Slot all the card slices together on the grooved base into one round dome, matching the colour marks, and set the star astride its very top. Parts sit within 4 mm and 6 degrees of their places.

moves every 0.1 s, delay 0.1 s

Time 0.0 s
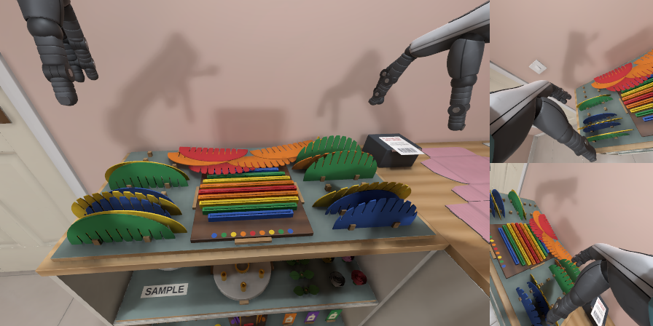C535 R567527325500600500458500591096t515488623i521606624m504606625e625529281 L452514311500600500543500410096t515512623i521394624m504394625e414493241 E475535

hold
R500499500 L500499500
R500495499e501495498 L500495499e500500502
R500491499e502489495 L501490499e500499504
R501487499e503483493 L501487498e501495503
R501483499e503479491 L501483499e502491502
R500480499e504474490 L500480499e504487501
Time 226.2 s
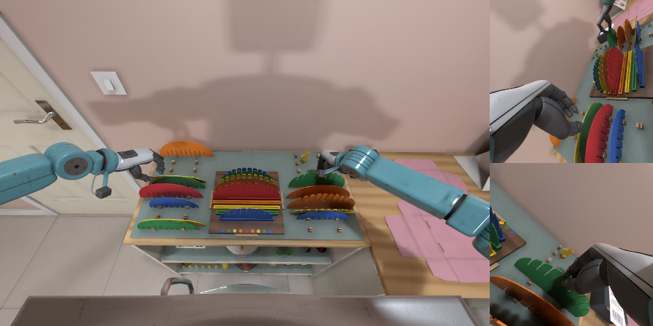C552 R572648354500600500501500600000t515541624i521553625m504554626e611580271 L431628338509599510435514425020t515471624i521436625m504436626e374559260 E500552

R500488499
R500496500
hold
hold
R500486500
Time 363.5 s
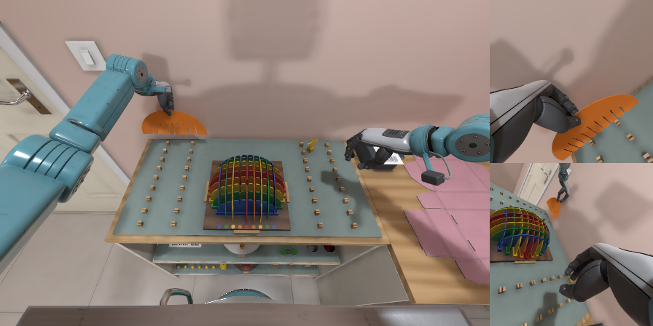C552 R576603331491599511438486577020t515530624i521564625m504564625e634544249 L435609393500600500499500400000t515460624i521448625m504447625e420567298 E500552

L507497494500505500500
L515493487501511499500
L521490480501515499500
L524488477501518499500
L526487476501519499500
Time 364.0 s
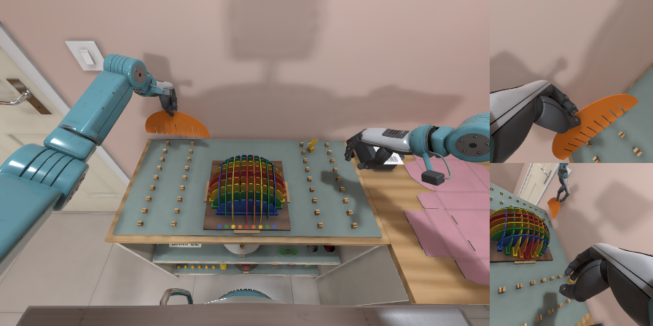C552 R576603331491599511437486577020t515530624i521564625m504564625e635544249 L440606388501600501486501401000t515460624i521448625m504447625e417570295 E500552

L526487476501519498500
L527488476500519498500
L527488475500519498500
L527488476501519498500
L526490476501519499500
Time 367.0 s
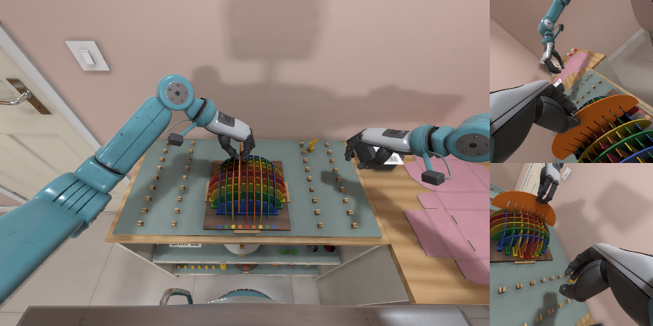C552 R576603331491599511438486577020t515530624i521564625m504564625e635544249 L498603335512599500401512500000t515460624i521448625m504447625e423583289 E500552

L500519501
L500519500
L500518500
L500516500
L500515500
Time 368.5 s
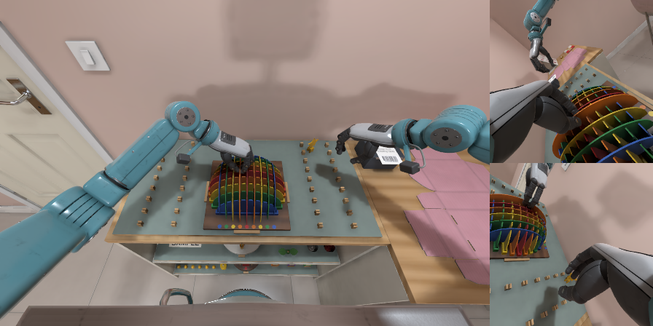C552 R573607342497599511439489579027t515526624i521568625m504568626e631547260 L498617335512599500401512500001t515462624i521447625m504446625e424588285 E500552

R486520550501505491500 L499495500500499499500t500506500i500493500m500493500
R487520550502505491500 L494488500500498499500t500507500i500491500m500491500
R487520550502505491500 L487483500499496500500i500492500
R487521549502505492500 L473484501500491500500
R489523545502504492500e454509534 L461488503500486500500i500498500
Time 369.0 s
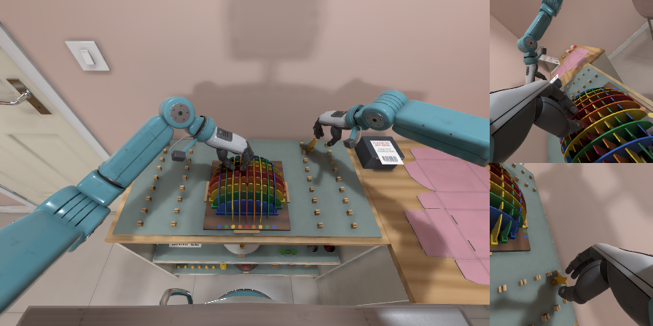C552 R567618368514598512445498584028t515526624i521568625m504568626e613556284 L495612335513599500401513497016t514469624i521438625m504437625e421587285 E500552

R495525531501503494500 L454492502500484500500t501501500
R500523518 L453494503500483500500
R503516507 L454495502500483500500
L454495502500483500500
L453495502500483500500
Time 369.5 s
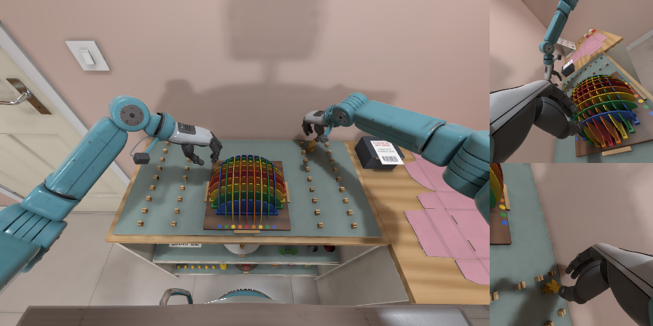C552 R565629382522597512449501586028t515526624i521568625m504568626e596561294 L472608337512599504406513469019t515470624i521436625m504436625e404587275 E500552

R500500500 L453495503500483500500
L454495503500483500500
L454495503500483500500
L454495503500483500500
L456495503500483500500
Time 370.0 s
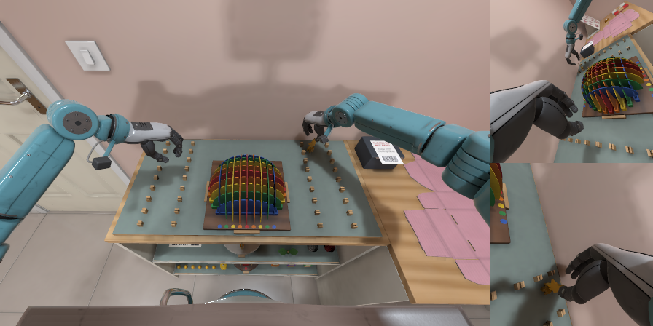C552 R565629382522597512449501586028t515526624i521568625m504568626e596561294 L447605338511599508421514441019t515470624i521436625m504436625e389583263 E500552

L464496502500486500500
L474497501500490500500
L486499501
hold
hold
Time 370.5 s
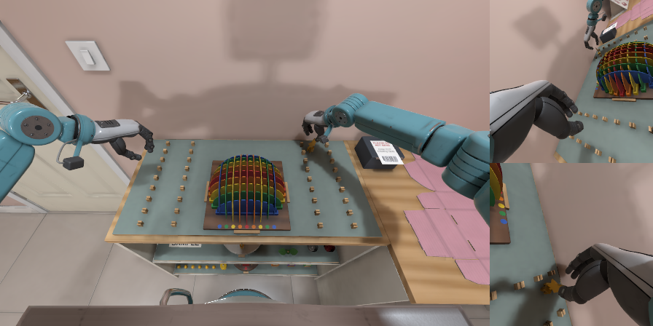C552 R565629382522597512449501586028t515526624i521568625m504568626e597561294 L431603339509599510435514425019t515470624i521436625m504436625e382579255 E500552

hold
R501507501t500503500i500497500m500497500
R503513502501501499500t500505500i500495500m500494500
R504517502t500505500i500495500 L500500500
R504517503t500505500i500495500m500494500
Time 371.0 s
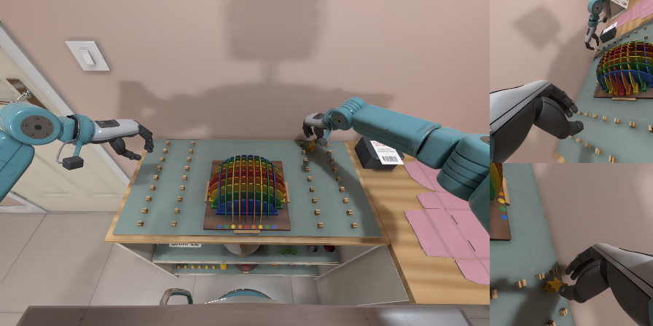C552 R566633383523596513450501586021t515529624i521565626m504565626e595562294 L431603339509599510435514425019t515470624i521436625m504436625e382579255 E500552

R503516503500501500500t500504500i500495500m500494500
R503514502t500504500i500495500m500494500
R502508501t500504500i500494500m500494500
Rt500504500i500494500m500494500
Rt500504500i500494500m500494500
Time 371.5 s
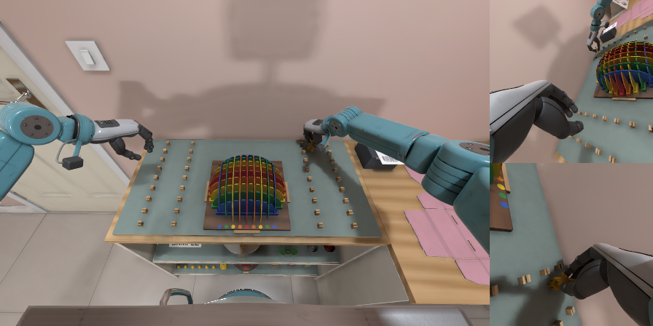C552 R567639384523596513451500587007t515535624i521558626m504556626e591566294 L431603339509599510435514425019t515470624i521436625m504436625e382579255 E500552

Rt500504500i500494500
Rt500505500m500497499
Rt500503499i499497499
Rt501507497i499495497m500497498
Rt501511496i499493497m501496498
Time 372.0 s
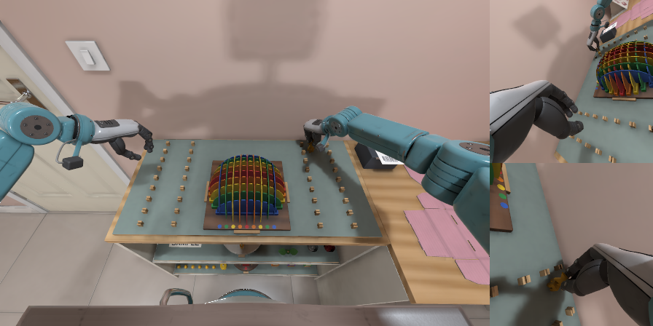C552 R567639384523596513451500587001t515537625i521553626m504552626e591566295 L431603339509599510435514425019t515470624i521436625m504436625e382579255 E500552

Rm501497498
Rm501496498
Ri499493497
hold
hold
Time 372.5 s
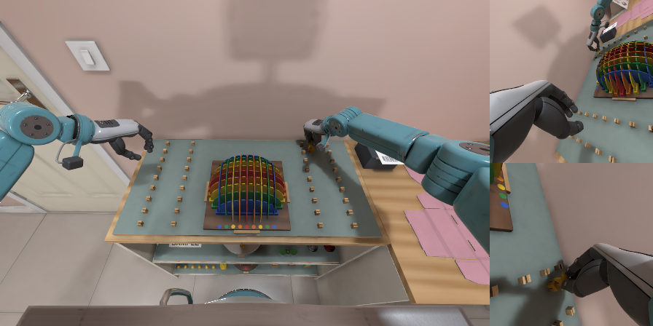C552 R567639384523596513451500587000t515538624i521552626m505552625e591566295 L431603339509599510435514425019t515470624i521436625m504436625e382579255 E500552

R499500501
hold
hold
hold
R501491499
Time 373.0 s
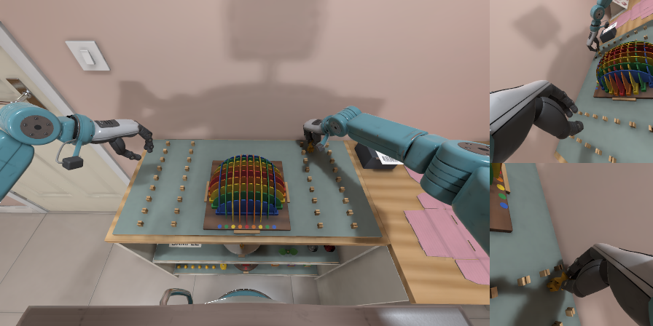C552 R567639384523596513451500587000t515538624i521552625m505552625e591566295 L431603339509599510435514425019t515470624i521436625m504436625e382579255 E500552

R501482499501500500500
R501478499
R501481499
R500489500
R500496500
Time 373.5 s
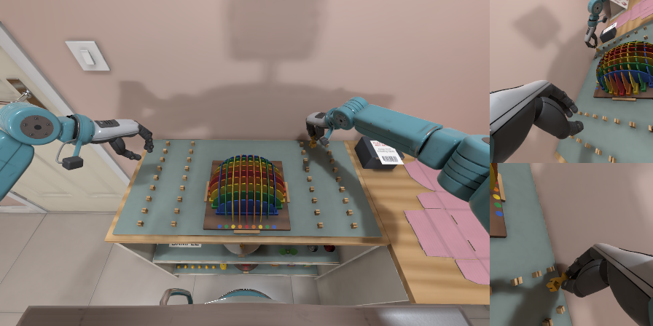C552 R568631384523596514451500587000t515538624i521552625m505552625e596562294 L431603339509599510435514425019t515470624i521436625m504436625e382579255 E500552

hold
hold
R497488498500501500500
R491476494500502500500
R480471486500504500500e512485498
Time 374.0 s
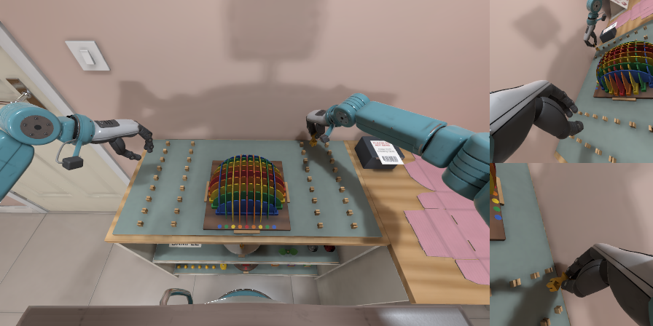C552 R566627383523596513451500587000t515538624i521552625m505552625e597561294 L431603339509599510435514425019t515470624i521436625m504436625e382579255 E500552

R469474478500506500500e509487499
R464476474500507500500
R462477473500507500500
R462479472500507500500
R461481472500507500500
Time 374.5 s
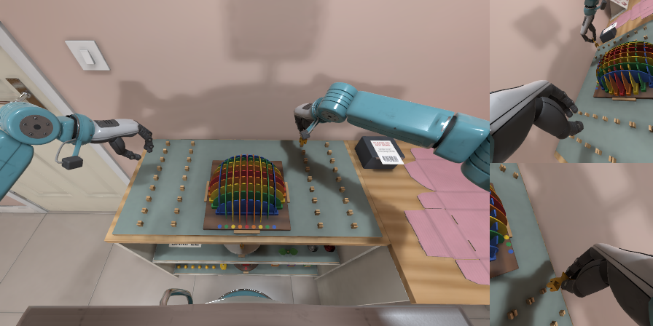C552 R550613371525596512461499592000t515538624i521552625m505552625e600556293 L431603339509599510435514425019t515470624i521436625m504436625e382579255 E500552

R460483471500508500500
R459486471500508500500
R459489471500508500500e475499512
R459492471500508500500e470499513
R458495470500508499500e466502512
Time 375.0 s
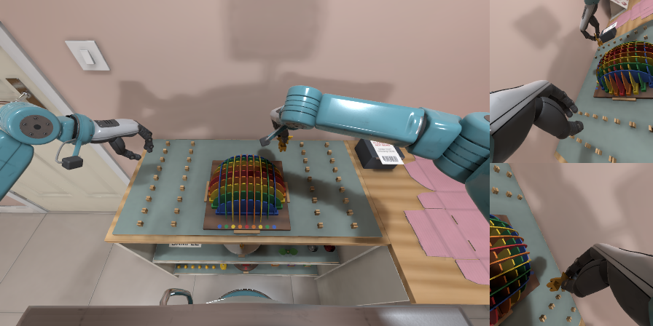C552 R528606355526596509475498597000t515538624i521552625m505552625e591556298 L431603339509599510435514425019t515470624i521436625m504436625e382579255 E500552

R458498469500508499500e462505511
R458499470500508500500
R460500471500508500500
R467500476500506500500
R476500483500504500500
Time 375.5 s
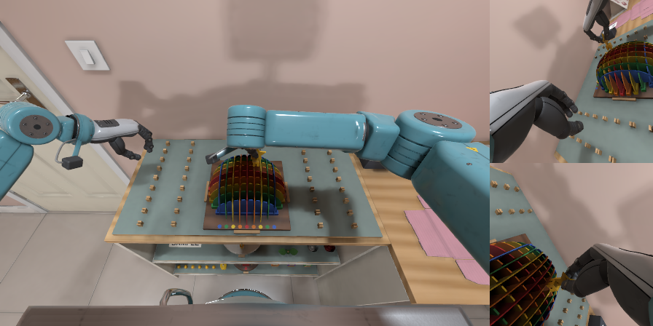C552 R507605339527596505489497599000t515538624i521552625m505552625e571558303 L431603339509599510435514425019t515470624i521436625m504436625e382579255 E500552

R487500491500502500500
hold
hold
hold
hold
R500502500
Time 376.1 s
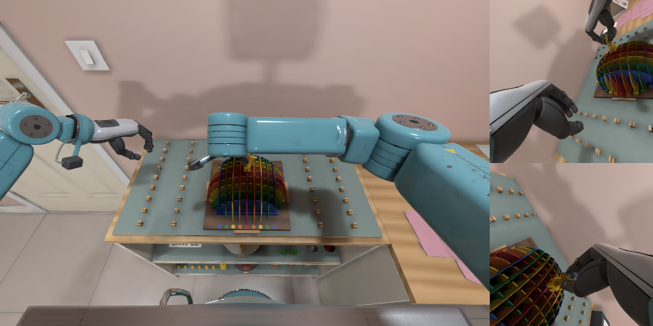C552 R502605336528596505492497600000t515538624i521552625m505552625e564559303 L431603339509599510435514425019t515470624i521436625m504436625e382579255 E500552

R500504499501500499500
R500505499
R500505500
R500506500
R500506500
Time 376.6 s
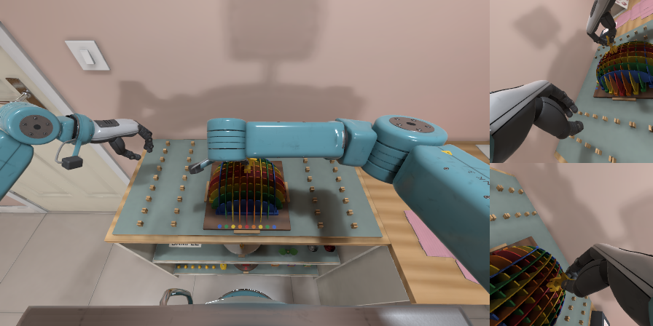C552 R502607336529596506492497600000t515538624i521552625m505552625e564560303 L431603339509599510435514425019t515470624i521436625m504436625e382579255 E500552

R500506500
R500505500
R500503500
hold
hold
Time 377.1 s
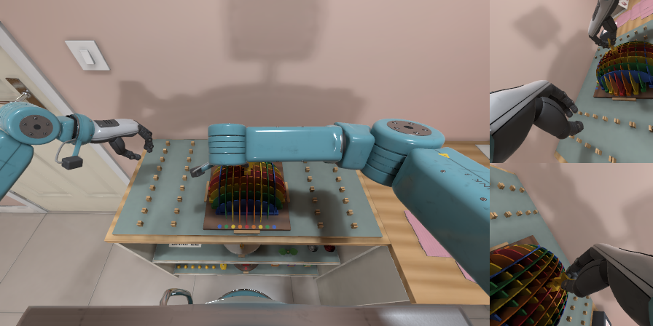C552 R502609336529596506492496600000t515538624i521552625m505552625e564562303 L431603339509599510435514425019t515470624i521436625m504436625e382579255 E500552

Rt501508497i500495498m500497499
Rt500503499i500498499m500499499
Rt500499500i500501500m500501500
Rt500499500i500501500m500501500
Rt500498500i500502500m500502500
Rt500498500i500502500m500503500
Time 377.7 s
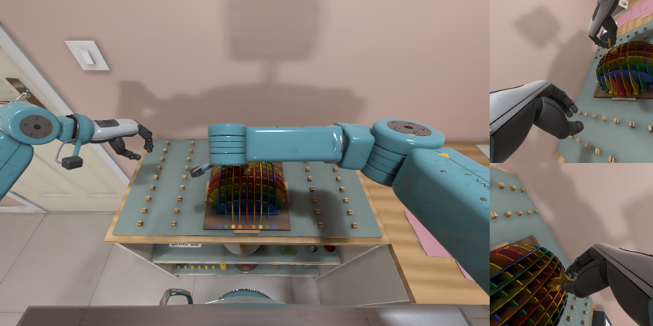C552 R502609336528596506492496600002t515536624i521554626m505553626e564562303 L431603339509599510435514425019t515470624i521436625m504436625e382579255 E500552

Rt500494500i500507500m500507500
Rt500489500i500512500m500512500
Rt500485500i500516500m500512499
Rt500483500i500518500m500514500
Rt500489500m500514500
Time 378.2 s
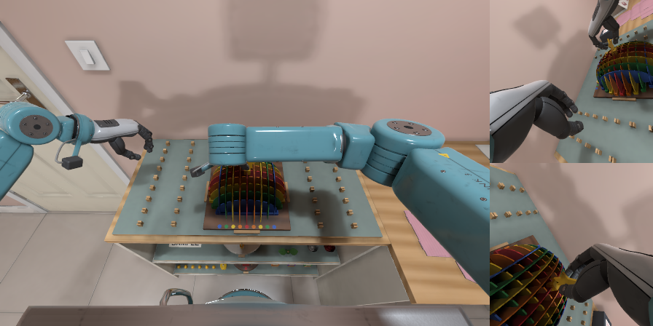C552 R502609336528596506492496600023t515526624i521565625m504564625e564562303 L431603339509599510435514425019t515470624i521436625m504436625e382579255 E500552

hold
hold
hold
hold
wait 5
R503500500
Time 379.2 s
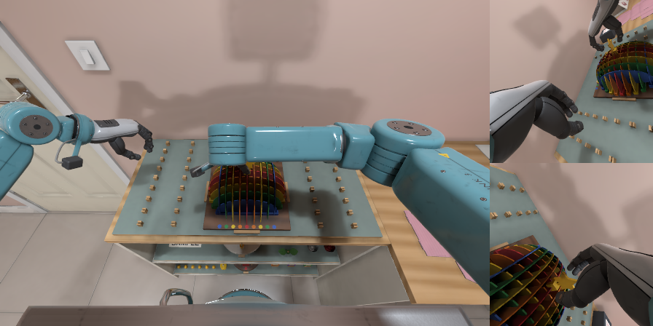C552 R502609336528596506492496600048t515515624i521578625m504578625e564562303 L431603339509599510435514425019t515470624i521436625m504436625e382579255 E500552

R516499500500497502500e522496499
R531497501500493504500e544493497
R545496501500489506500
R554496501499487506500
R557495501499486507500
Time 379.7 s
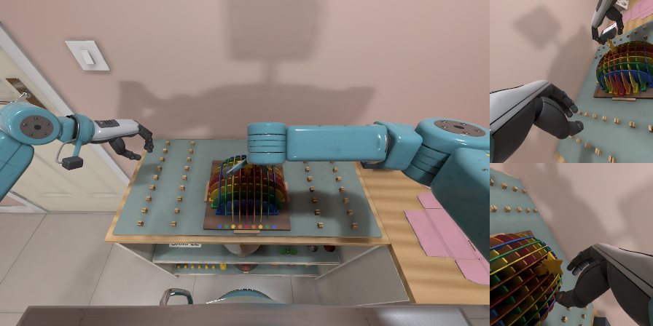C552 R516608336521597509480496598048t515515624i521578625m504578625e580560301 L431603339509599510435514425019t515470624i521436625m504436625e382579255 E500552

R557494501500486507500
R557494500500487507500e566484456
R557495501499487506500e559480452
R557496501499486506500e550480449
R558496501499486507500e541480448
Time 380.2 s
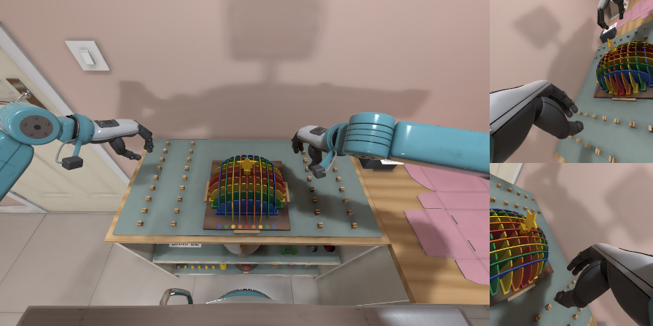C552 R546605337507599511457493590048t515515624i521578625m504578625e617553280 L431603339509599510435514425019t515470624i521436625m504436625e382579255 E500552

R558495501499487507500
R555495502500487507500
R545495502500489506500
R534496502500492504500
R518498501500495502500
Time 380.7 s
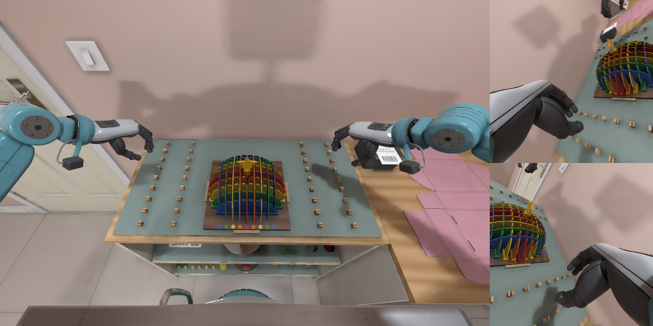C552 R573603337493599511439487578048t515515624i521578625m504578625e632545257 L431603339509599510435514425019t515470624i521436625m504436625e382579255 E500552

hold
R500501500500500500500
hold
hold
hold
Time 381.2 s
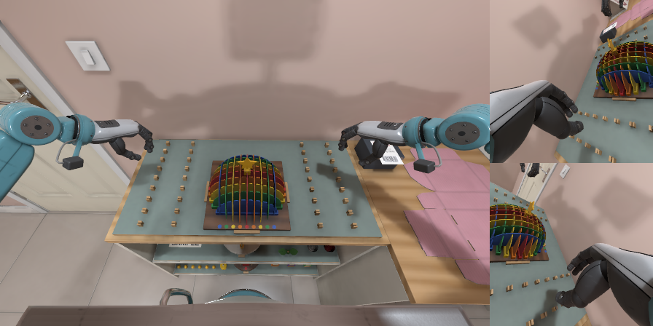C552 R576603337491599511437486577048t515515624i521578625m504578625e633544255 L431603339509599510435514425019t515470624i521436625m504436625e382579255 E500552

hold
hold
hold
hold
hold
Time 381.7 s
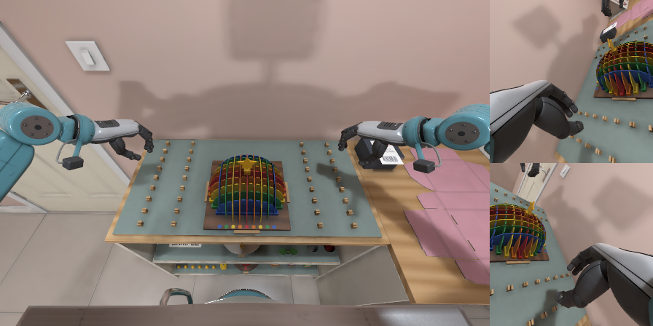C552 R576603337491599511437486577048t515515624i521578625m504578625e633544255 L431603339509599510435514425019t515470624i521436625m504436625e382579255 E500552

hold
hold
hold
hold
hold
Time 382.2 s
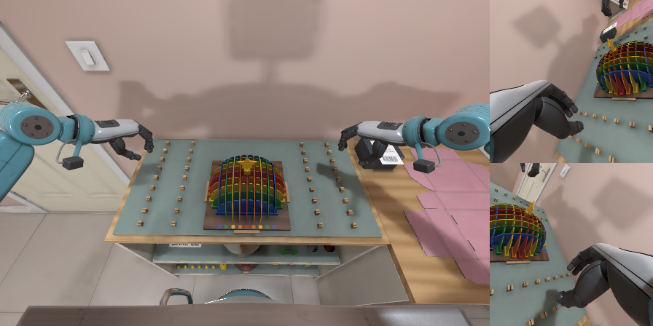C552 R576603337491599511437486577048t515515624i521578625m504578625e633544255 L431603339509599510435514425019t515470624i521436625m504436625e382579255 E500552

done
